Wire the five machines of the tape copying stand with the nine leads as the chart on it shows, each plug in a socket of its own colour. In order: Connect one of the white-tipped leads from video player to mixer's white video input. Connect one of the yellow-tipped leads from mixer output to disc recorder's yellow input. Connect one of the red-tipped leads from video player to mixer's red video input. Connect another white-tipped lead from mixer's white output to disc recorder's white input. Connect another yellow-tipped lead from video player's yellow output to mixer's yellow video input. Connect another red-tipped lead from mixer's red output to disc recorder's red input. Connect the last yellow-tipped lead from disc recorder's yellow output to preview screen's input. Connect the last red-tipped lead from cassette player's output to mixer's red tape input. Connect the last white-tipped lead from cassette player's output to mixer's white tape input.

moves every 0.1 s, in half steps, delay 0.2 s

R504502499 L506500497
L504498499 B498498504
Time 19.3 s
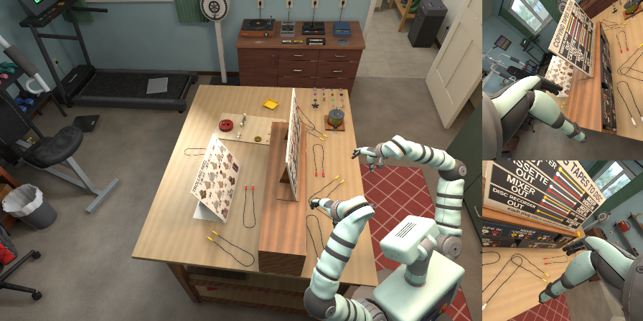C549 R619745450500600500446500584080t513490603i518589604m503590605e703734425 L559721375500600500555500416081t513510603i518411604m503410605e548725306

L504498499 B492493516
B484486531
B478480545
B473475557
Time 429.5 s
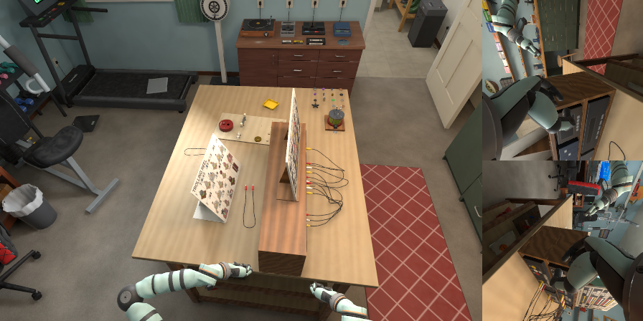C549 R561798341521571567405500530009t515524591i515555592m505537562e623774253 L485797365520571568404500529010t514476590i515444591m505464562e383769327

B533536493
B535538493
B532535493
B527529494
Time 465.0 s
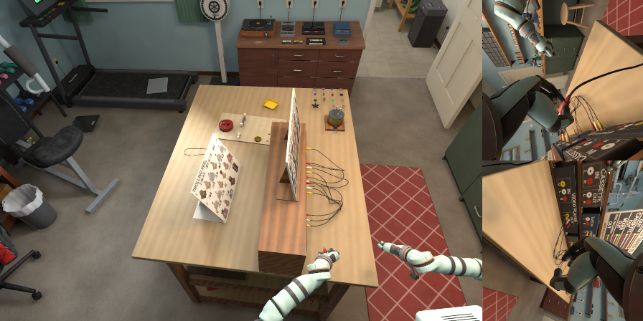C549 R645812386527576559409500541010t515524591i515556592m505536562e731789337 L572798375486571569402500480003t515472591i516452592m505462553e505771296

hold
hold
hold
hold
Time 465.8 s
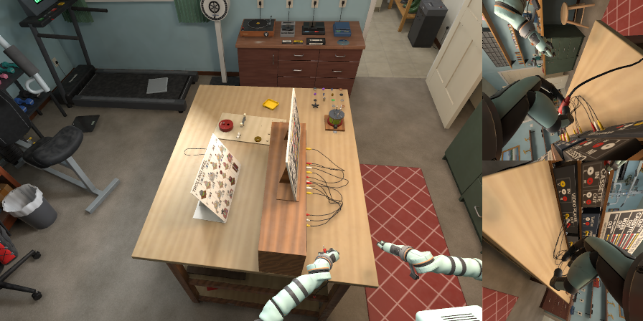C549 R645812386527576559409500541010t515524591i515556592m505536562e731789337 L572798375486571569402500480003t515472591i516452592m505462553e505771296

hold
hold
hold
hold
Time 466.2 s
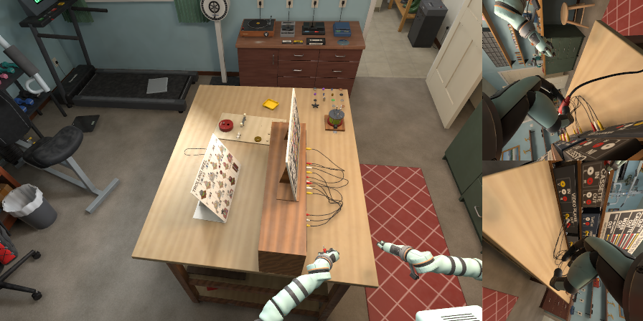C549 R645812386527576559409500541010t515524591i515556592m505536562e731789337 L572798375486571569402500480003t515472591i516452592m505462553e505771296

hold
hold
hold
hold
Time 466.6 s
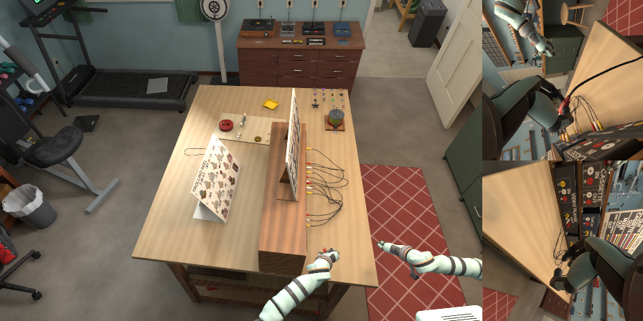C549 R645812386527576559409500541010t515524591i515556592m505536562e731789337 L572798375486571569402500480003t515472591i516452592m505462553e505771296

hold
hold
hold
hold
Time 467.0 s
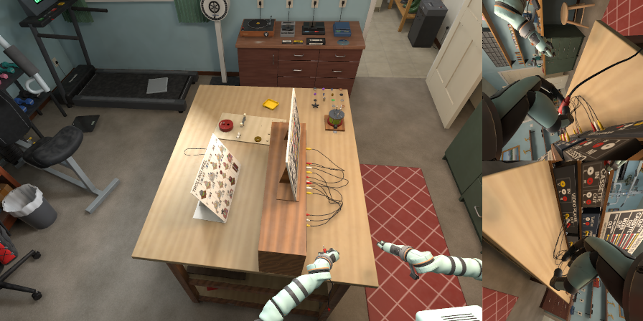C549 R645812386527576559409500541010t515524591i515556592m505536562e731789337 L572798375486571569402500480003t515472591i516452592m505462553e505771296

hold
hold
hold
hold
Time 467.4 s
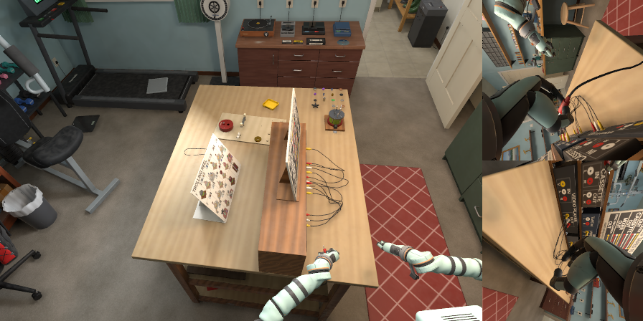C549 R645812386527576559409500541010t515524591i515556592m505536562e731789337 L572798375486571569402500480003t515472591i516452592m505462553e505771296

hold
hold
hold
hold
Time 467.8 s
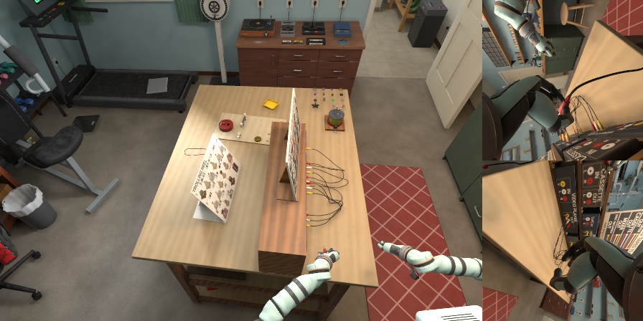C549 R645812386527576559409500541010t515524591i515556592m505536562e731789337 L572798375486571569402500480003t515472591i516452592m505462553e505771296

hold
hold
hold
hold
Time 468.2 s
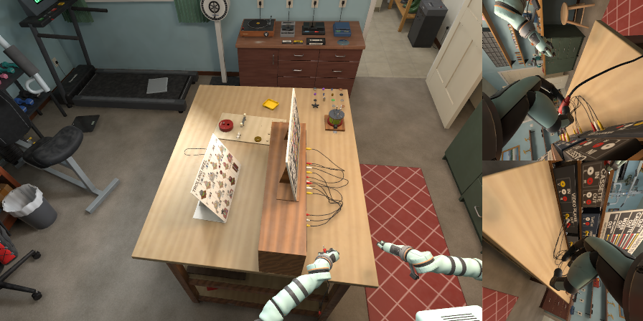C549 R645812386527576559409500541010t515524591i515556592m505536562e731789337 L572798375486571569402500480003t515472591i516452592m505462553e505771296

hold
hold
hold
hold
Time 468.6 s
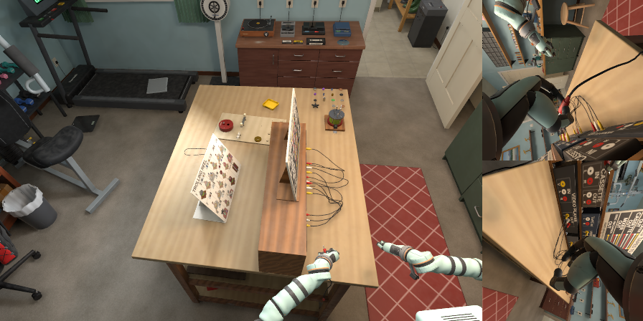C549 R645812386527576559409500541010t515524591i515556592m505536562e731789337 L572798375486571569402500480003t515472591i516452592m505462553e505771296

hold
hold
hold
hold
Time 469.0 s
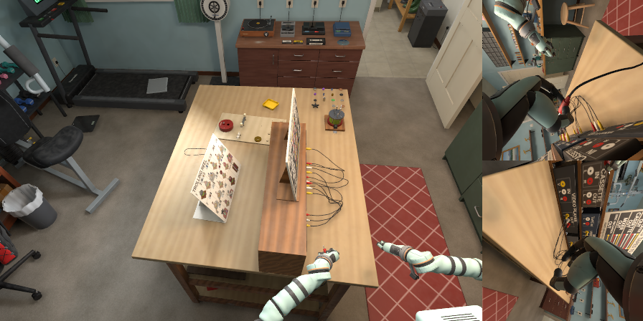C549 R645812386527576559409500541010t515524591i515556592m505536562e731789337 L572798375486571569402500480003t515472591i516452592m505462553e505771296

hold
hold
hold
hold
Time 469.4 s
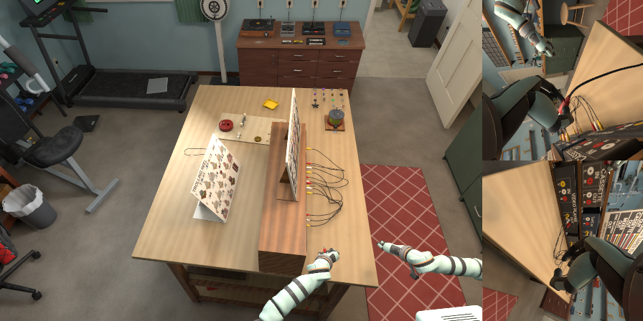C549 R645812386527576559409500541010t515524591i515556592m505536562e731789337 L572798375486571569402500480003t515472591i516452592m505462553e505771296

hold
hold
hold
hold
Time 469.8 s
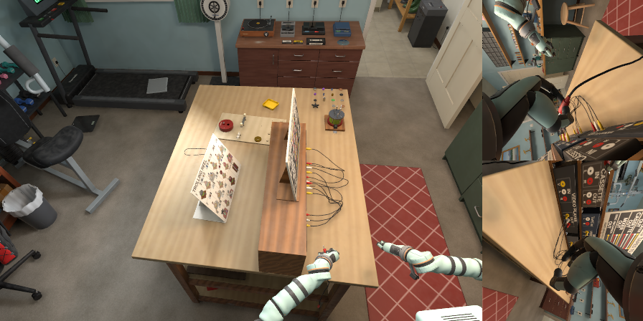C549 R645812386527576559409500541010t515524591i515556592m505536562e731789337 L572798375486571569402500480003t515472591i516452592m505462553e505771296

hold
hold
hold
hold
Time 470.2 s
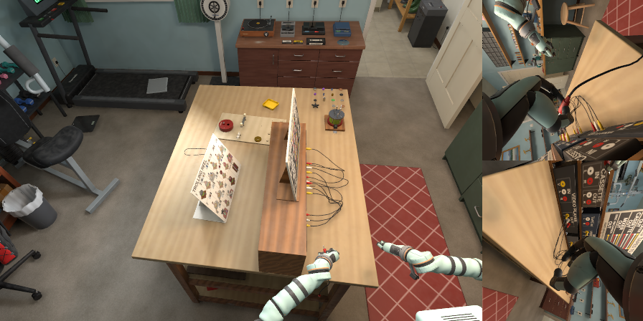C549 R645812386527576559409500541010t515524591i515556592m505536562e731789337 L572798375486571569402500480003t515472591i516452592m505462553e505771296

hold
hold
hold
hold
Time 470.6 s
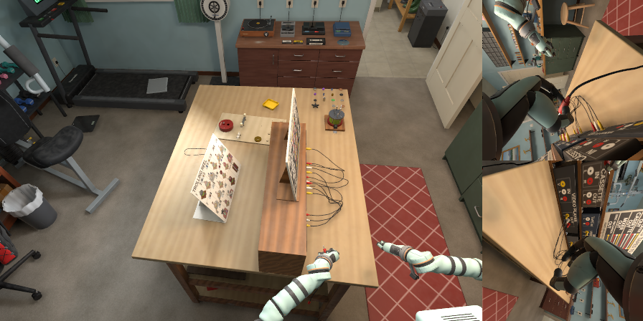C549 R645812386527576559409500541010t515524591i515556592m505536562e731789337 L572798375486571569402500480003t515472591i516452592m505462553e505771296

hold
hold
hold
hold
